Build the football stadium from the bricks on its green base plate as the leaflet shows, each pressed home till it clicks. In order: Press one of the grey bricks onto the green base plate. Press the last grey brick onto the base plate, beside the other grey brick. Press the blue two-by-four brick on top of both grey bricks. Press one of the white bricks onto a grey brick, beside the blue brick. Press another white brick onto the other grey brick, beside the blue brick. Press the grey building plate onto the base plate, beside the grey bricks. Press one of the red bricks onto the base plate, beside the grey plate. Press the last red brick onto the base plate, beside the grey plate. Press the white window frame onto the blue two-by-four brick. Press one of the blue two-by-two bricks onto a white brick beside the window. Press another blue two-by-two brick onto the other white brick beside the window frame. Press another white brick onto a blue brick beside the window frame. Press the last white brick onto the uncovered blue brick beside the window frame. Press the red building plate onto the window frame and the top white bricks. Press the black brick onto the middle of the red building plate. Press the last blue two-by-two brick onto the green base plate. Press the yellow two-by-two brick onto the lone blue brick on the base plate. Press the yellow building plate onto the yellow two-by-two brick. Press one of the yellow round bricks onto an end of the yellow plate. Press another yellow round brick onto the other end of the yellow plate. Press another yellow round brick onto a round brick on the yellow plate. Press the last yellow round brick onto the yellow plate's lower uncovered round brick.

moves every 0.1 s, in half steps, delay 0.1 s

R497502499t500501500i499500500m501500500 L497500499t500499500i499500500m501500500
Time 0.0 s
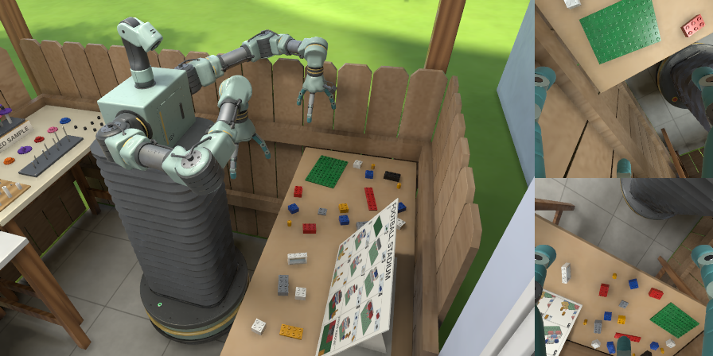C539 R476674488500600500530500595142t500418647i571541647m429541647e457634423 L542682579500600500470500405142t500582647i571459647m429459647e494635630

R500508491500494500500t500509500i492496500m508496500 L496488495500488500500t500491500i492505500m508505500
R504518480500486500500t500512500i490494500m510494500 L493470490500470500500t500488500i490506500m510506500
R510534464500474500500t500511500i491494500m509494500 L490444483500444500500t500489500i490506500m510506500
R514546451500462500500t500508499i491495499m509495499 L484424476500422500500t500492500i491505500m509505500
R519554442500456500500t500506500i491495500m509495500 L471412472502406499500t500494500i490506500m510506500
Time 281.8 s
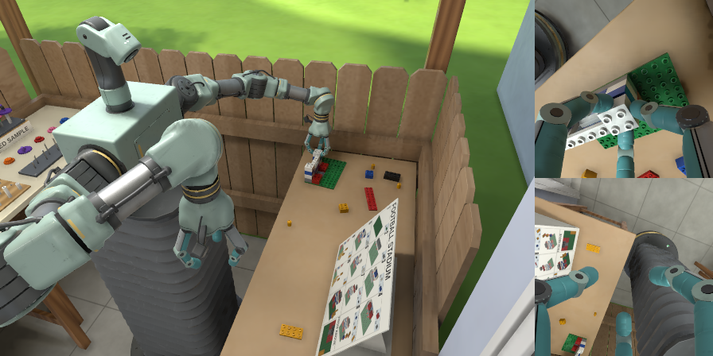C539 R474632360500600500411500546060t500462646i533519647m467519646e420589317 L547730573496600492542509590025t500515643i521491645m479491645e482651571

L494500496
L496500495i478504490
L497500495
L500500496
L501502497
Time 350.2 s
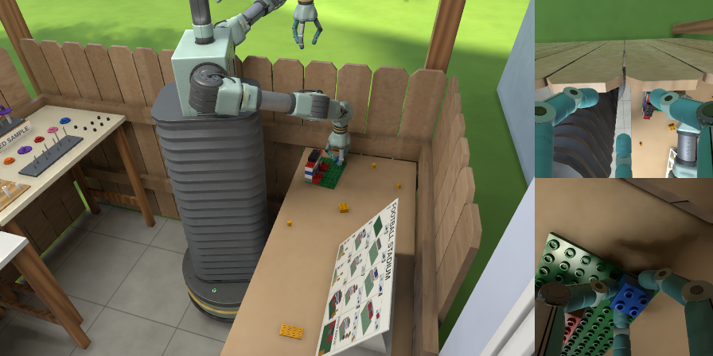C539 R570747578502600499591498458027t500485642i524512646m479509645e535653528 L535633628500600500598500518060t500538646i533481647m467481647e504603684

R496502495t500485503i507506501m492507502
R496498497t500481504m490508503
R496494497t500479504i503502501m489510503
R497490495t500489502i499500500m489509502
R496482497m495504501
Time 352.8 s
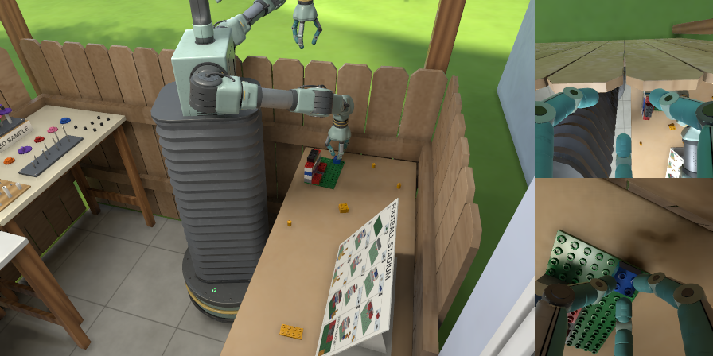C539 R569739578500600500591501458020t500483647i517510647m486508647e538647524 L535633628500600500598500518060t500538646i533481647m467481647e504602684

Rt500505500i495497500m505498500
Rt500505500i495498500m504498500
Ri495498500
R496502497t500502499i497498499m503498499
R496510497497500499500t500508496i490494494m511494494
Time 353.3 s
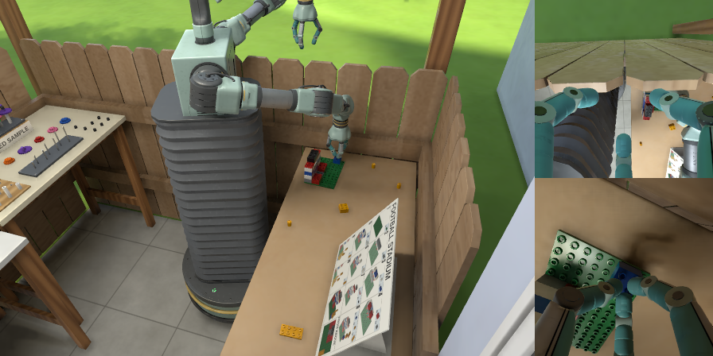C539 R569739578500600500591501458006t500490647i510506647m491505647e538647524 L535633628500600500598500518060t500538646i533481647m467481647e504602684

R498516496t500501500i498499500m501500500
R496520497t500499501m498501501
R498520496
R497520495
Rt500498501
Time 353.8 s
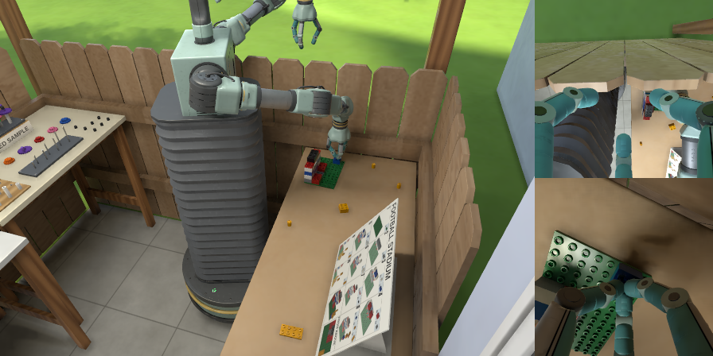C539 R569741578500600499591500458000t500492646i508505646m493504646e537648526 L534632628500600500598500518060t500538646i533481647m467481647e504602684

R498516496
R498518496t500497502i501500501m497501501
hold
R498520496m497501502
Rt500496502
Rt500496503i502501501m497501502
Rt500495503m496501502
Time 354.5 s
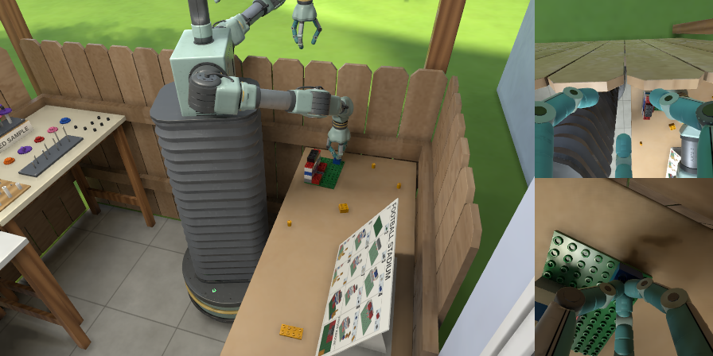C539 R569741578500600499591500458000t500492645i507504646m493504646e537649526 L534632628500600500598500518060t500538646i533481647m467481647e504603684

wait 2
R498488496t500485503i511506501m487506502
R497474495t500473502i521511500m477511501
R497460488t500467500i530517499m468517500
R494458478t500481498i520512499m480512499
R492464451502494499500t500494499i509506500m492506499
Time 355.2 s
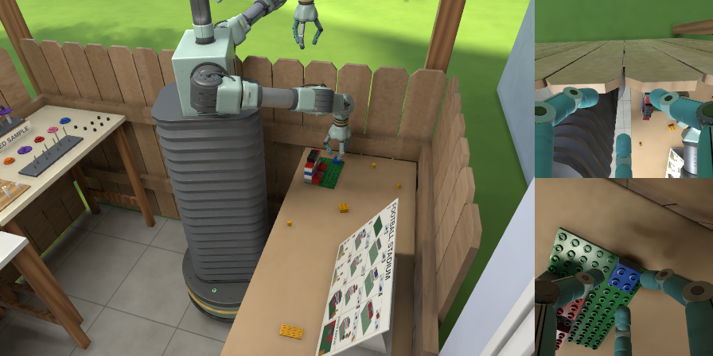C539 R569737578500600499591500458054t500463647i529516646m469516647e538646524 L536633628499600500598501518060t500538646i533481647m467481647e504603684

R488476424500488500500i501501501m501501500
R489490403500482500500
R488500397500480500500t500501500
R489506399500480500500
R489508399500480500500
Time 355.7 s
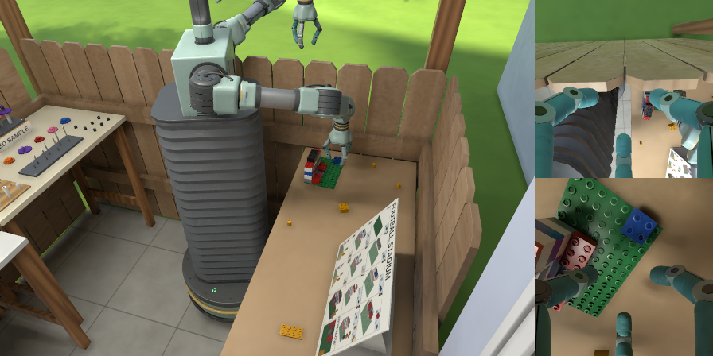C539 R567733561500600500595499468061t500462647i533519647m467519647e541639508 L535633628500600500598500518060t500538646i533481647m467481647e504602684

R487508400500480500500
R486510398500478500500
R486510398500478500500
R489510399500478500500
R489510399500480500500
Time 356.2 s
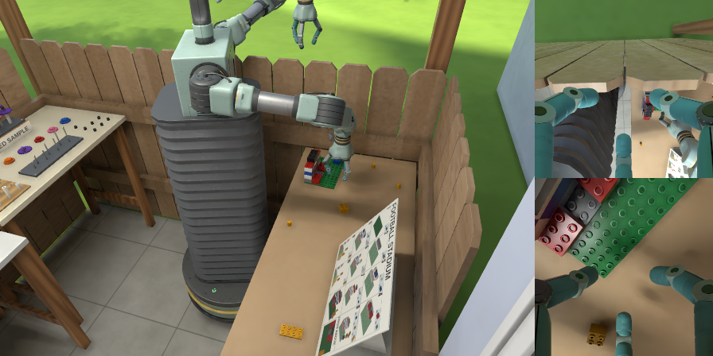C539 R565735539501600500599499483061t500462647i533519647m467519647e540636489 L535633628500600500598500518060t500538646i533481647m467481647e504603684

R489510399500480500500
R487510400501480502500
R487510400500480500500
R487510400500478500500e468502424
R489510403500480500500e464510424
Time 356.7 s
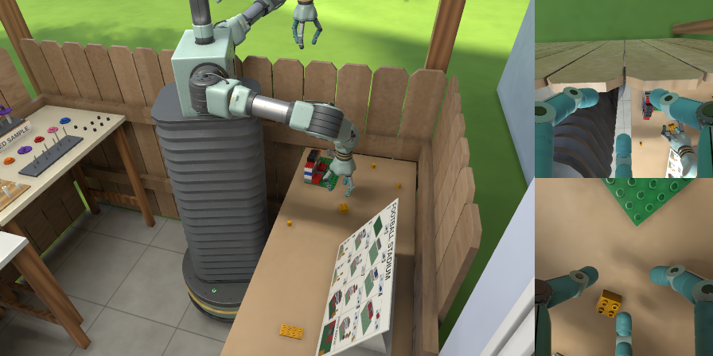C539 R564737518501600500600499499061t500462647i533519647m467519647e536634472 L535633628500600500598500518060t500538646i533481647m467481647e504603684

R489508421500486500500e469512440
R491508444
R495504471
hold
hold
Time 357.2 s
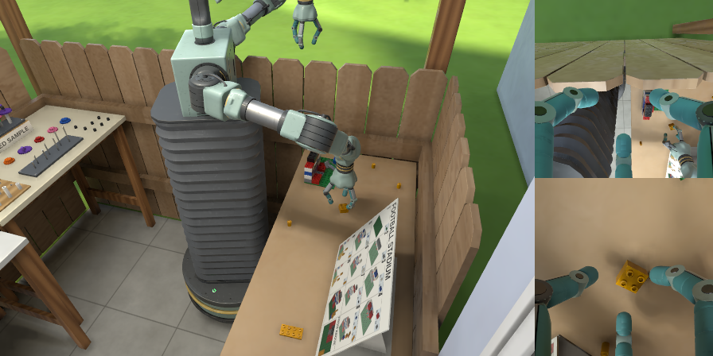C539 R562738504501600500600499507061t500462647i533519647m467519647e530635459 L535632627500600500598500518060t500538646i533481647m467481647e504603684

hold
hold
R498522501499500503500t500505500i496498500m504498500
R499540503i495497500m504497500
R499550503t500501500i498499500m501499500
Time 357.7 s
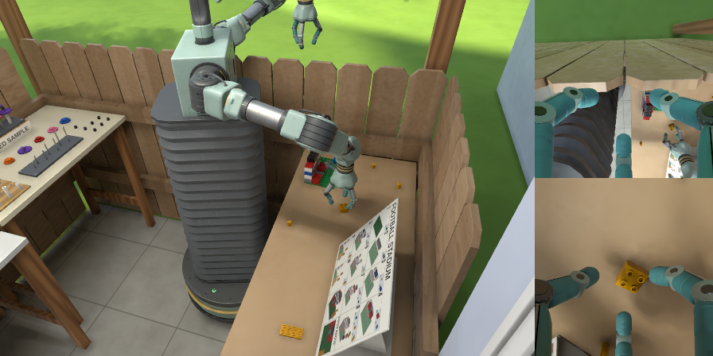C539 R562739504500600500600500506057t500464647i532518647m469518647e530635459 L535633628500600500598500518060t500538646i533481647m467481647e504603684

R498542501t500508498i490494497m510494497
R497528499t500501500i499499500m501499500
R497518499
hold
hold
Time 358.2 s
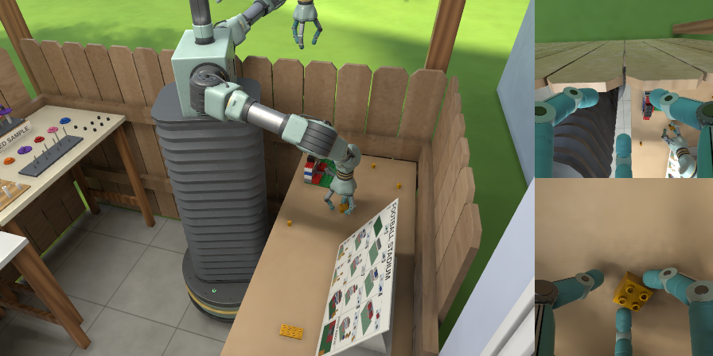C539 R562746504499600500600501507048t500468647i528516646m472516646e530641462 L535633628500600500598500518060t500538646i533481647m467481647e504603684

hold
Rt500504500i496498500m504498500
R498502501501502497500t500512500i489494500m510494500
Rt500512500m510494500
Rt500502499i498499499m502499499
R497502499500500500500t500504497i492496496m508496496
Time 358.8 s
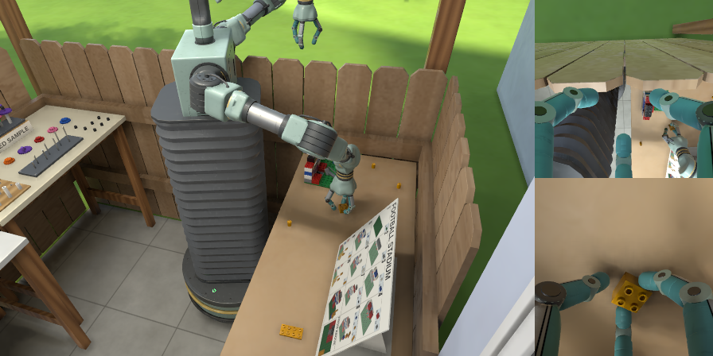C539 R563747504500600500600500506033t500477647i522512647m477512647e530642462 L535633628500600500598500518060t500538646i533481647m467481647e504603684

Rt500509495i485492492m515493492
Rt500514494i480489490m520490490
Rt500510496
hold
R497492499t500506497
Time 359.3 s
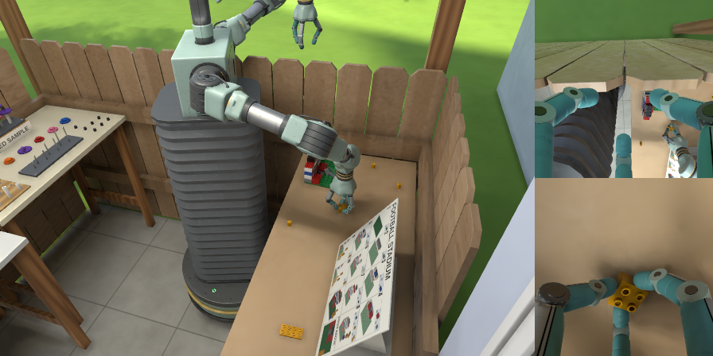C539 R563747504500600500600500506025t500484643i521508645m479508645e530642462 L535633628500600500598500518060t500538646i533481647m467481647e504603684

R497476499
R497460508
R499450525i480494490
R502452559500506500500
R504462600500516500500
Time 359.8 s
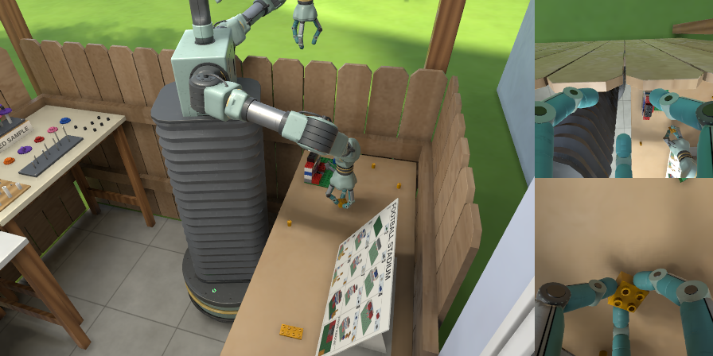C539 R563740507500600500600500506025t500484643i521508645m479508645e531638461 L535633627500600500598500518060t500538646i533481647m467481647e504603684

R507476634499524498500i481494491m520494491
R508486651499528498500
R508492656498528496500
R506494657501528497500
R505494655500528496500
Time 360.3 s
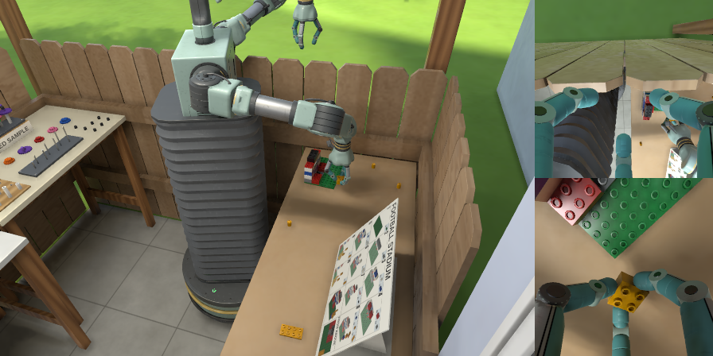C539 R565735536501600499599498488025t500484643i520508645m479508645e538637480 L535633628499600500598500518060t500538646i533481647m467481647e504603684

R507494654501528497500
R507496654500528496500
R507500654501528497500
R505508631501524497500i480495491m520495491
R502518592501516497500
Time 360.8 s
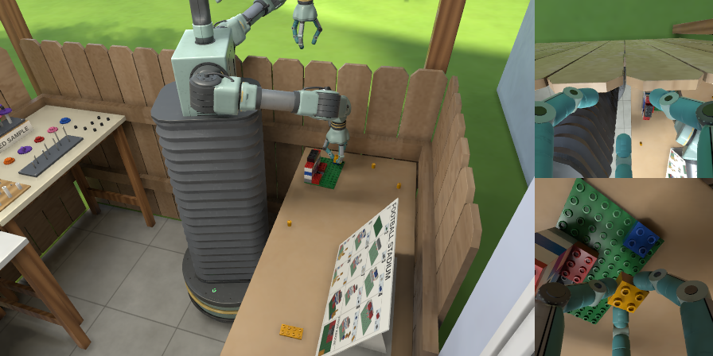C539 R567734570503600498594497467025t500484643i520508645m479508645e541642510 L535633628500600500598500518060t500538646i533481647m467481647e504602684

R501522548501508497500
hold
hold
hold
hold
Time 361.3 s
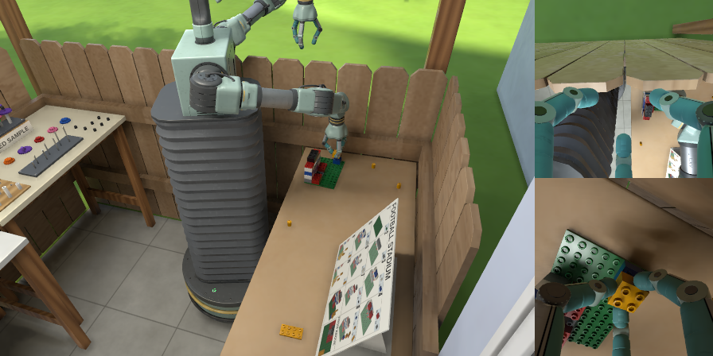C539 R567737579504600499592496462025t500484643i520508645m479508645e538646523 L535633628500600500598500518060t500538646i533481647m467481647e504602683

hold
R500508500497500495500
R500516500498500492500
R499518498498500492500m521495491
R498512496
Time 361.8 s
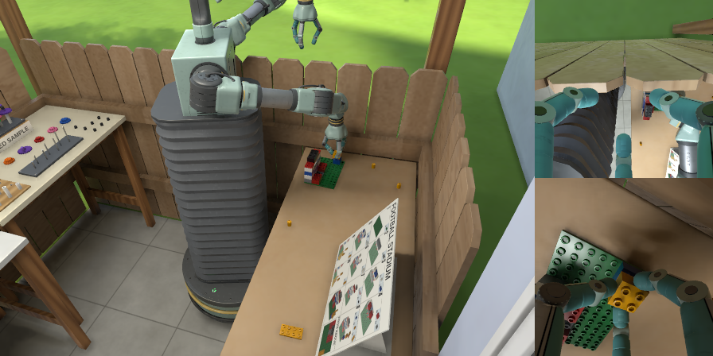C539 R568739579507600498592493462025t500484643i520508645m479508645e538646524 L535633628500600500598500518060t500538646i533481647m467481647e504602684

R500506496
hold
R501502497
R502500499
R501500502m521495491
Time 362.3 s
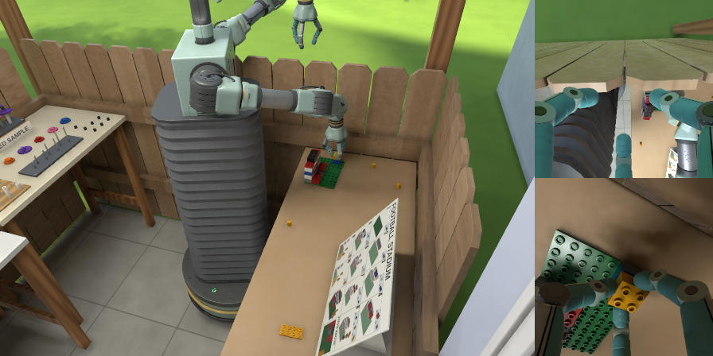C539 R568740579508600498592492462025t500484643i520508645m479509645e538647524 L535633628500600500598500518060t500538646i533481647m467481647e504602684

hold
R494502501
R493502499t500505498i479495491
R492502497
R496502495
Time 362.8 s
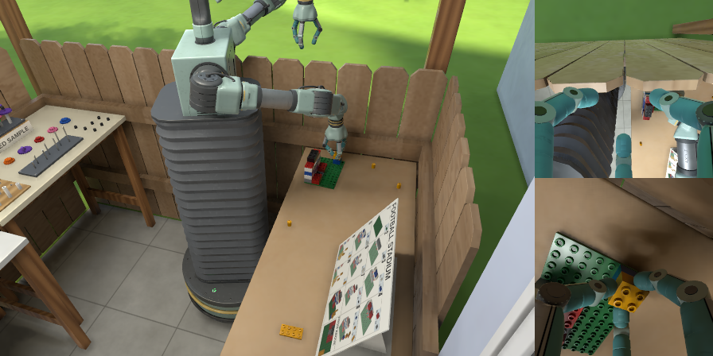C539 R568740580508600498592492462025t500484643i521508645m479509645e537647525 L535633628500600500598500518060t500538646i533481647m467481647e504602684

hold
R500502496
hold
R499504498
Rm521496491
hold
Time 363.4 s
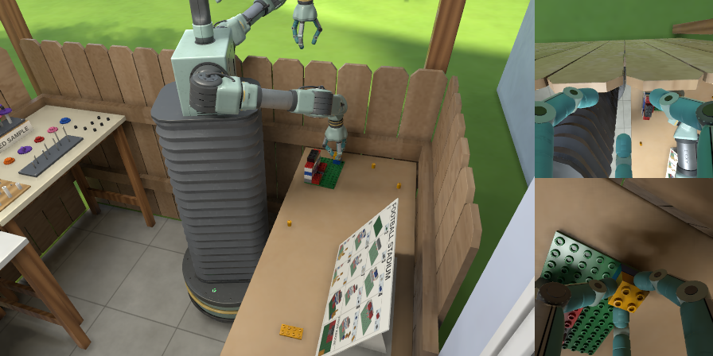C539 R568740579508600498592492462025t500484643i521509645m479509645e537648524 L535633628500600500598500518060t500538646i533481647m467481647e504602684

hold
R498508496
R498514496i479496491
R498518496
Ri479496490
R498518496
R498518496498500501500i479496491
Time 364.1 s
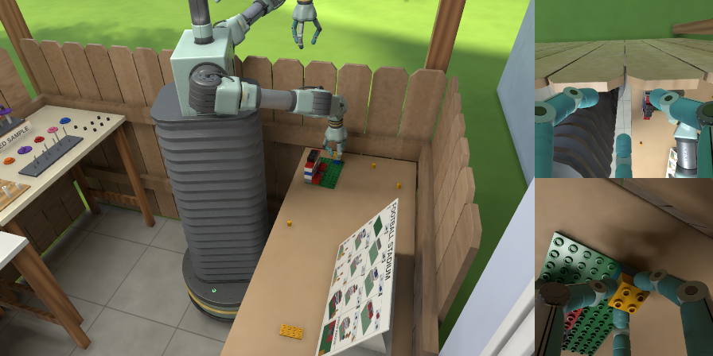C539 R568740579508600498592492462024t500484643i520509645m479509645e537648525 L534632628500600500598500518060t500538646i533481647m467481647e504603684

hold
R498520496t500506497i482493491m519493492
hold
hold
hold
hold
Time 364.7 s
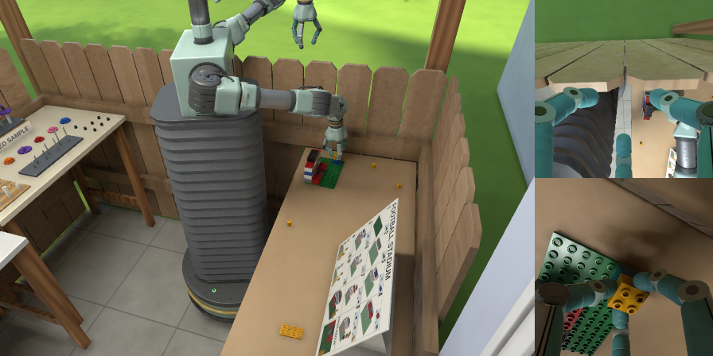C539 R568741580508600497592491462024t500484642i520508644m478508644e537648526 L535633628500600500598500518060t500538646i533481647m467481647e504603684

R496520497
hold
R496522497
hold
hold
R496522497
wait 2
R498506496t500503499i491497497m510497497
R496508495t500499500i500500501m501500500
Rt500498500i501501500m499501500
Rt500498500i502501500m498501500
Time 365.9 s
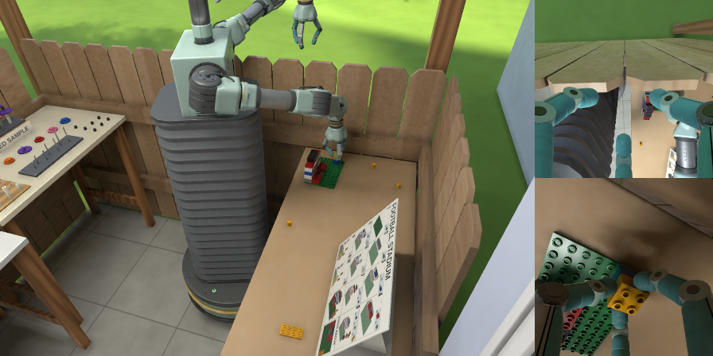C539 R568741580508600497592492462026t500483642i521508644m477508645e537648526 L535633628500600500598500518060t500538646i533481647m467481647e504603684

Rt500497500i502502500m497502500
Rt500492502i505505501m495505501
R496500497t500489503i505506502m496506502
R499498498t500490503
R499488498t500493502i503504501m499504501
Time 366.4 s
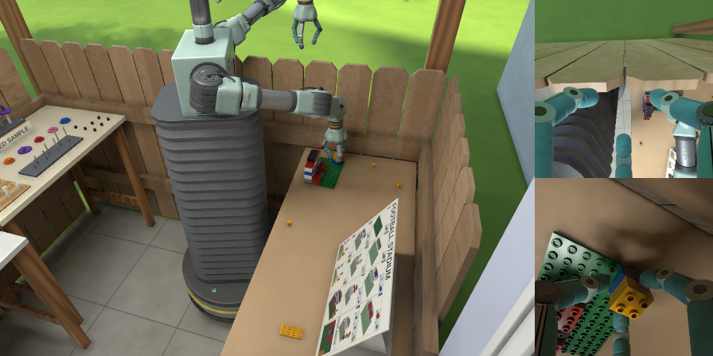C539 R568742579508600497592492462042t500473645i526513645m472513646e537649526 L535633628500600500598500518060t500538646i533481647m467481647e504602684

R497474499t500496501
R496464497i501502501
R496464497501500502500t500498501
R498472496504500509500
R499484498508500516500
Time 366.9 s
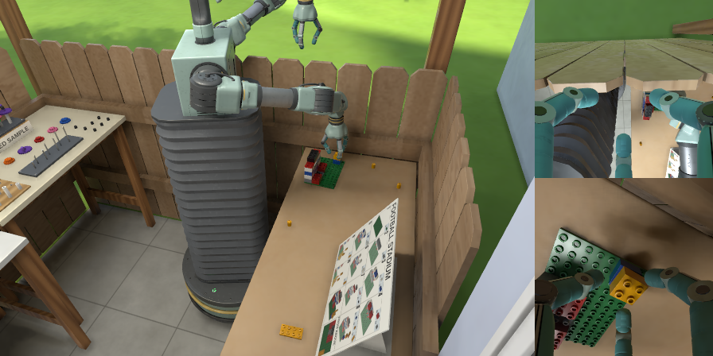C539 R568736579507600497592492462050t500467646i528517647m472516646e538645524 L535633628500600500598500518060t500538646i533481647m467481647e504602684

R499494498508500516500
hold
hold
R498500496
hold
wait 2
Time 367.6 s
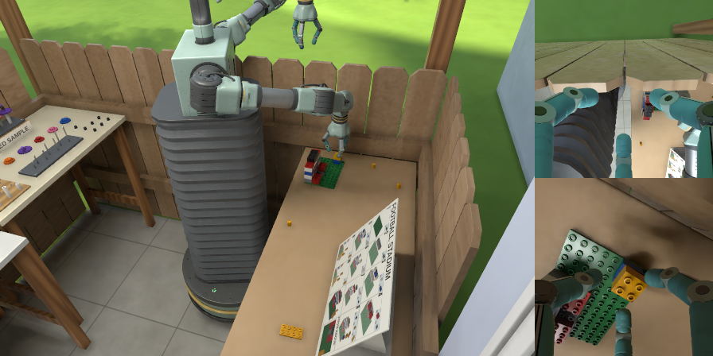C539 R568735579499600501592501462050t500467647i528517647m472516646e538645523 L535633628500600500598500518060t500538646i533481647m467481647e504602684

hold
R498502496
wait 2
R494514496499510498500
R492524497499516498500
R490528498499516498500
R495520498
R496514500
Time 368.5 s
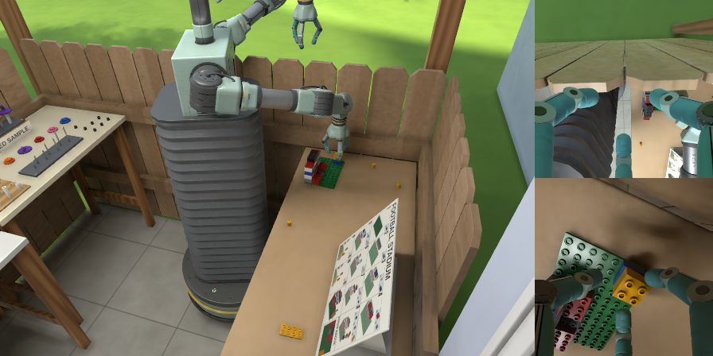C539 R568738579500600500590500456050t500467647i528517647m472516646e538647523 L535633628500600500598500518060t500538646i533481647m467481647e504602684

R497510499
R497506499
hold
hold
Rt500505500i496497500m503498500
R497498499t500513500i489494500m510494500
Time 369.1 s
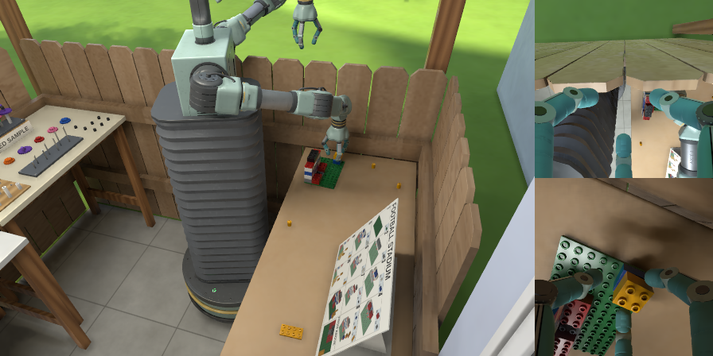C539 R567740579500600500589500455050t500467647i528517647m472516646e537649524 L535633628500600500598500518060t500538646i533481647m467481647e504602684

R497498499498500501500t500513500i489494500
Rt500502499i498499499m502499499
Rt500503498i494497497m506498497
Rt500507496i487493493m513494494
Rt500514493i480489489m520490490
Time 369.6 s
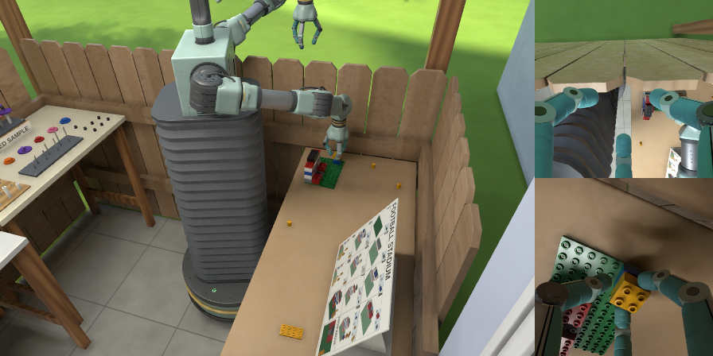C539 R567739579500600499589500455033t500477646i522512647m477512646e537648525 L535633628500600500598500518060t500538646i533481647m467481647e504602684

Rt500511495i480490490
Rm519493491
R498502496498494496500t500507497i480493491
R499502498497488495500m519493491
R499502498497488495500
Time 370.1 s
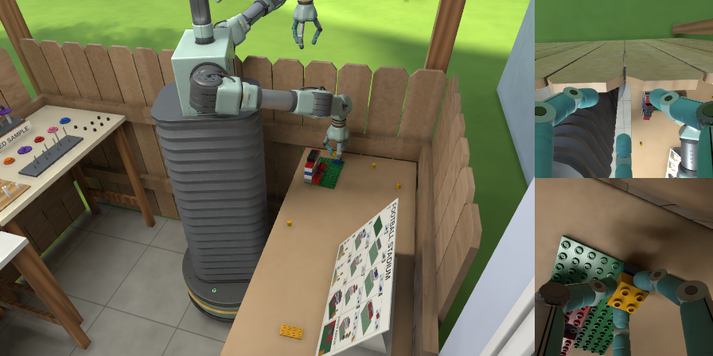C539 R567739579500600499589500455025t500484643i521508645m479509645e537648525 L535633628500600500598500518060t500538646i533481647m467481647e504602684

R497504499
R497504495
R499504494
hold
R503500496i480494491
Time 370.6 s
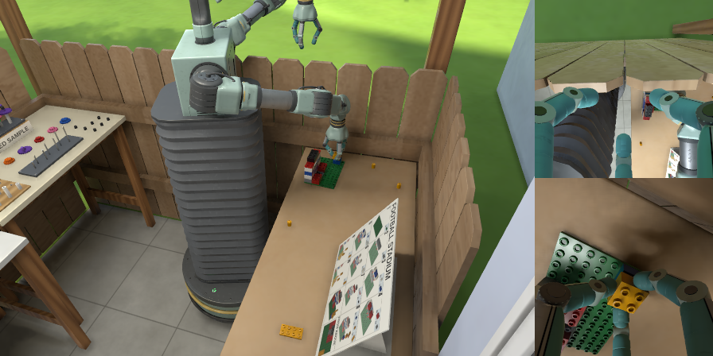C539 R568740579502600498592497460025t500484643i521508645m479509645e537648525 L535633628500600500598500518060t500538646i533481647m467481647e504602684

R502500499
R501500502m520494491
R496502502
R494502501
R493502499
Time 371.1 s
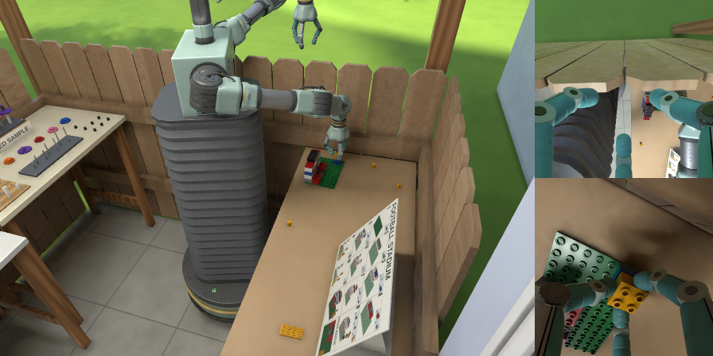C539 R569740579502600498592497460025t500484643i520508645m479509645e537648526 L535633628500600500598500518060t500538646i533481647m467481647e504602684

R492500497
R496500495
R497502495
R500504496
hold
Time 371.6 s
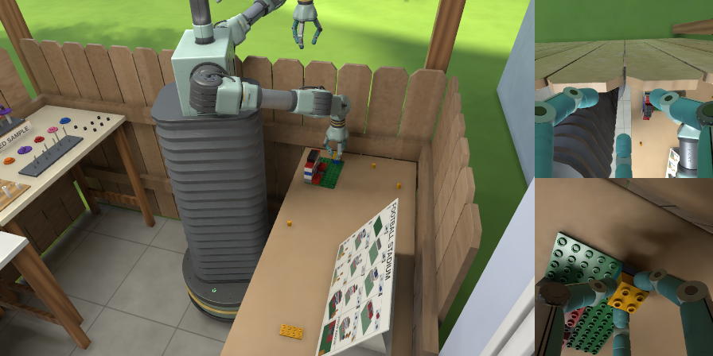C539 R568740579502600498592497460025t500484643i520508645m479509645e537648525 L535633628500600500598500518060t500538646i533481647m467481647e504602684

hold
hold
R497506499t500506497i479494490
R497512499
R497516499
R499518498
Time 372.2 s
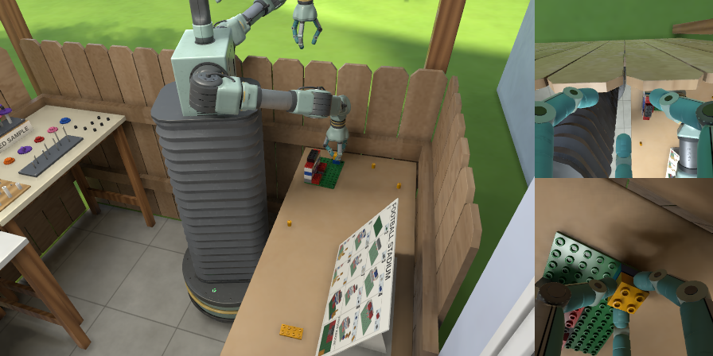C539 R568741579502600498592497460025t500484643i520508645m479509645e537649526 L535633628500600500598500518060t500538646i533481647m467481647e504602684

Rm521494491
R498514496i480495491m520495491
R496516497
R496518497
hold
hold
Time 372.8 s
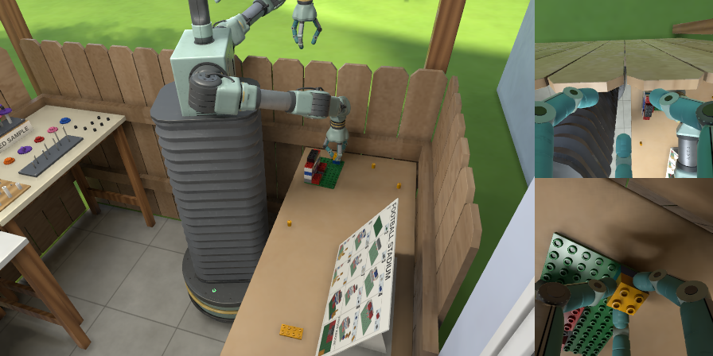C539 R568742579503600498592497460025t500483643i520508644m478508644e536650526 L534633628500600500598500518060t500538646i533481647m467481647e504603684

R499506498t500506498i486495494m514495495
R498508496t500502499i495498498m505498498
Rt500499500i501500500m499500500
R496510497t500498500i501501500m499501500
Rt500497500i502502500m498502500
Rt500496500i503503500m497503500
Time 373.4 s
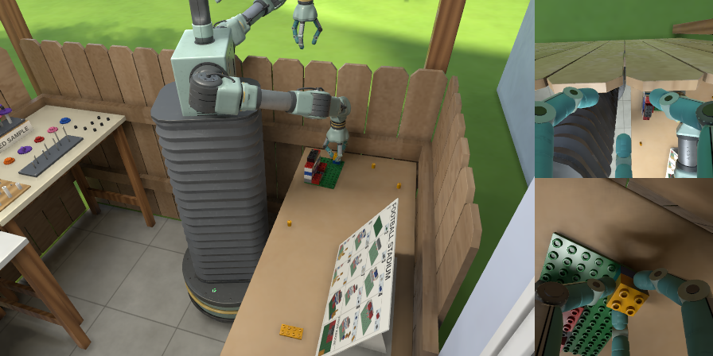C539 R568742579502600498592497460028t500482643i522508645m476508644e536650526 L535633628499600500598501518060t500538646i533481647m467481647e504603684

Rt500488502i508508501m492508501
R496498497t500488503m493508502
R496490497t500490503m496505502
R497480499t500495501i502503501
R497464499t500497500i501502501m501501500
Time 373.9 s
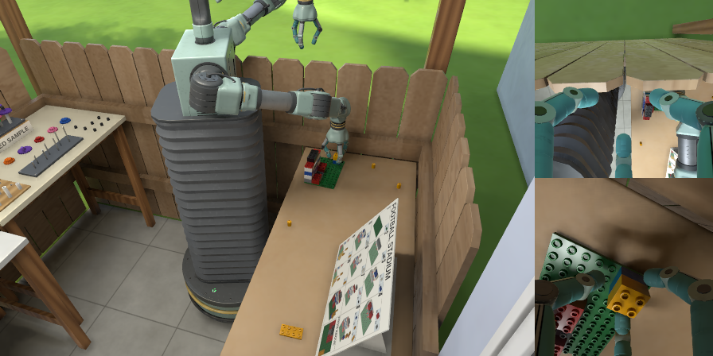C539 R568742579502600498592497460050t500468646i529515646m469516646e536650526 L535633628500600500598500518060t500538646i533481647m467481647e504602684

R499452498t500498500
R498440496
R498436496
R496440497
R496450497
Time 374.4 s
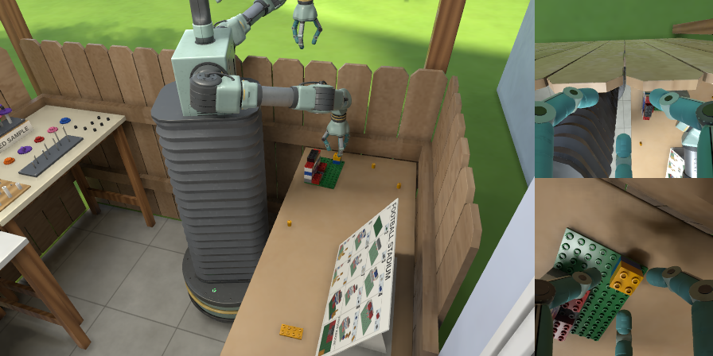C539 R568732579502600498592497460053t500465646i530517647m470517646e539642523 L535633628500600500598500518060t500538646i533481647m467481647e504602684

R496470497
hold
hold
hold
hold
hold
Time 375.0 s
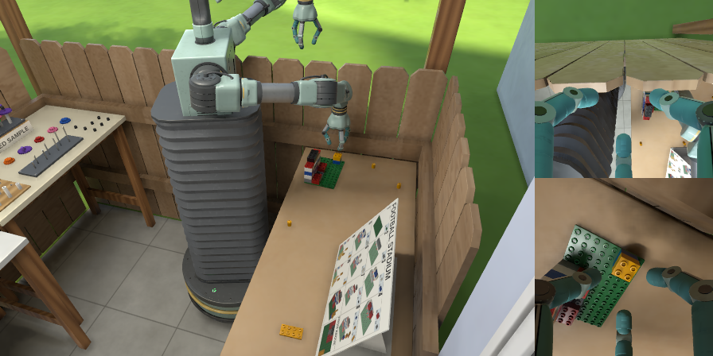C539 R568725579502600498592497460053t500465646i530517647m470517646e540637522 L535633628500600500598500518060t500538646i533481647m467481647e504602684

Rt500497501i502501501m497501501
Rt500486504i512507504m488507504
Rt500472504i526515504m473515504
Rt500461500i535520500m465520500
Rt500470497i529517496m471517496
Rt500479496
Rt500490497
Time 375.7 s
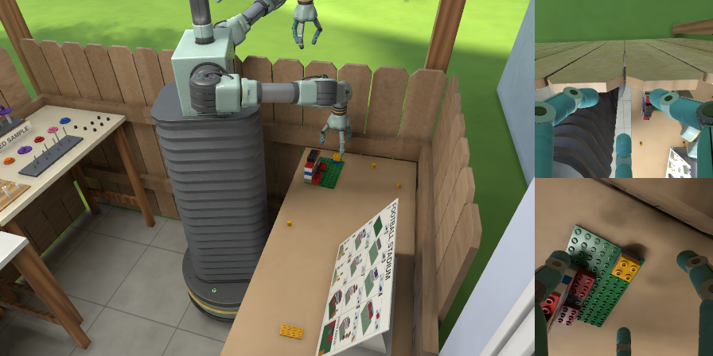C539 R568725579502600498592497460131t500426649i564537649m436537649e540637522 L535633628500600500598500518060t500538646i533481647m467481647e504602684

hold
Rt500500499
R497486495500502500500t500513500i493496500m508496500
R495458489500508500500t500514500i490494500m511494500
R488438461502514499500t500512500i490494500m510494500
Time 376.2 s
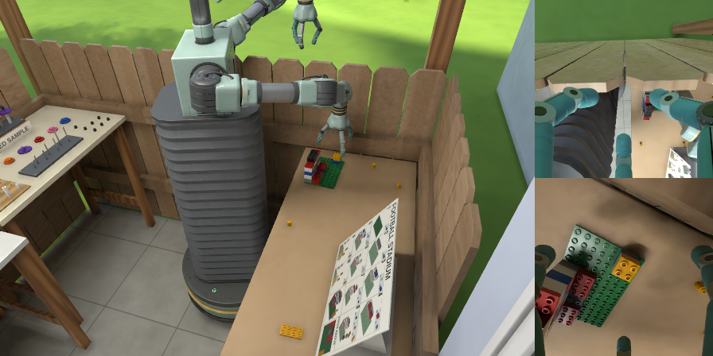C539 R568725579502600498592497460142t500421647i569540647m431540647e540637522 L535633628500600500598500518060t500538646i533481647m467481647e504602684

R474436417502522499500t500507500i491495500m510494500
R463454376500526500500t500505500i491495500m510494500
R456472353501528502500t500505500i491495500m510494500
R452490345501528502500t500505500i491495500m510494500
R452498344501528502500t500507500i491495500m510494500
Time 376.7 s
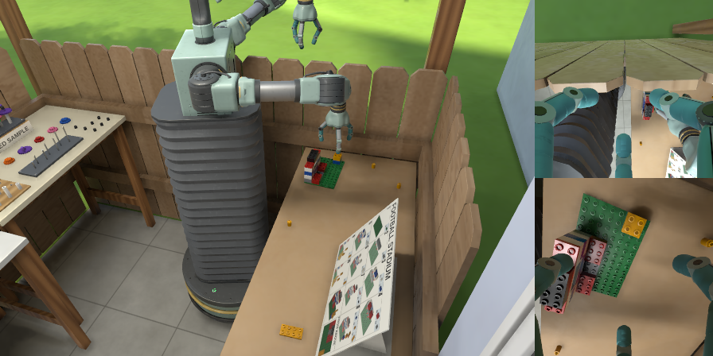C539 R563714562503600498584497447107t500436647i553531647m449530647e542626502 L535633628500600500598500518060t500538646i533481647m467481647e504602684

R451502346500528500500t500508500i491494500m510494500
R452502348500528500500t500508500i490494500m510494496
R453502347500528500500t500508500i490494496m510494492
R452502345501526502500t500508500i490494491m508496492
R452502345501526502500t500508500i493496492m504497494
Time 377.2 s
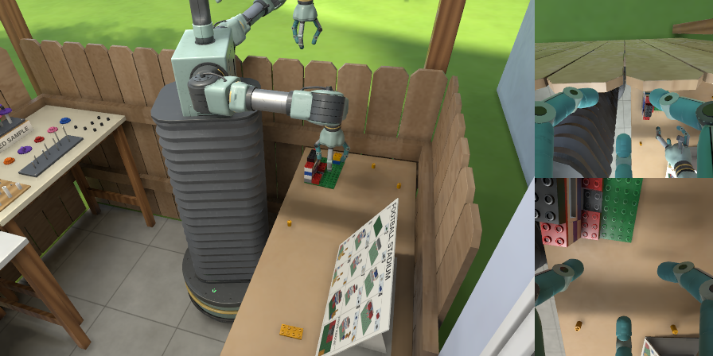C539 R554713529503600499571497430077t500447647i539522646m464520643e535622469 L535633628500600500598500518060t500538646i533481647m467481647e504603684

R452502345501528502500t500512494i496498494m502499496
R453502347500528500500t500512490i498499496m501499498
R453502347500528500500t500508495i497498497m503498498
R452502348500528500500t500504502i492495496m508496497
R452502348500528500500t500500501i500501500m500501500e372514399
